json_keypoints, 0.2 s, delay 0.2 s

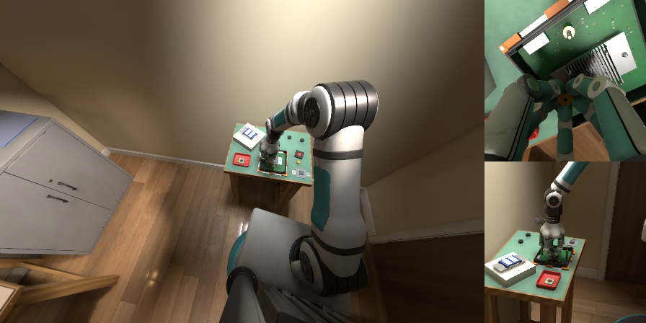R 526 226 53, 0 0 -100, -98 -21 0, 13, tips 0 -14 146, 13 -4 146, 9 12 146, -9 12 146, -13 -4 146. Camera 7 210 834, 48 16 -86, 31 -95 0
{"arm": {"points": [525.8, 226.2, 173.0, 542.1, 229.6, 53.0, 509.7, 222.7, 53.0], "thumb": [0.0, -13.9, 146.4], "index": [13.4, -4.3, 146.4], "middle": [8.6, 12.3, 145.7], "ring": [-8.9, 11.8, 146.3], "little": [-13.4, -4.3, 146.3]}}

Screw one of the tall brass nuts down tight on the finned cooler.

{"arm": {"points": [526.1, 225.9, 170.5, 536.1, 227.9, 50.5, 516.3, 223.8, 50.5], "thumb": [0.0, -5.5, 142.1], "index": [1.2, -0.6, 139.3], "middle": [1.1, 4.0, 139.7], "ring": [-0.9, 2.6, 140.1], "little": [-1.1, -1.0, 139.3]}}
